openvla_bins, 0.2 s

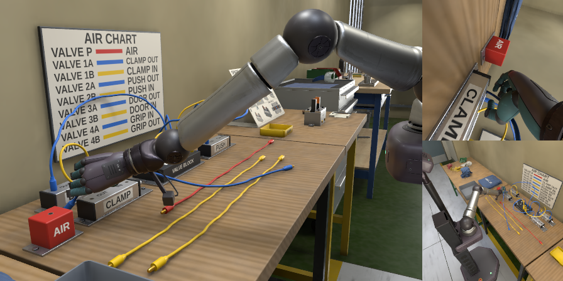R -292 109 846, -71 28 65, -62 20 -76, 11, tips 17 28 106, 18 65 108, 6 43 74, -10 40 66, -22 39 60. Base. Camera 366, -2 -97 -24

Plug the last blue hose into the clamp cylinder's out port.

126 128 129 128 128 128 28 128 128 128 128 128 128 128 128 128 128 128 128 128 128 128 128 128 128
